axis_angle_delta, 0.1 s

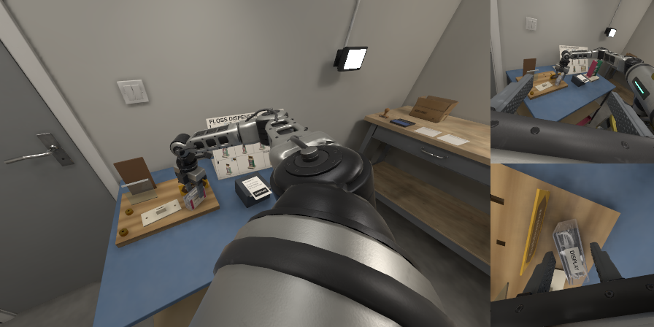R 441 -410 83, -1 0 -100, -99 10 1, 52. L 375 247 496, 7 -98 -16, -99 -8 7, 110. Base. Head -66 37. Camera 75 -79 559, 33 -73 -60, -91 -41 0

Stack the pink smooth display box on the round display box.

right position: 0.0 0.0 0.0; rotation: -0.91 -0.41 0.01 0.5; gripper: 4.9
left position: 0.0 0.0 0.0
base: 0.0 0.0 0.0
head: 0.1 0.0
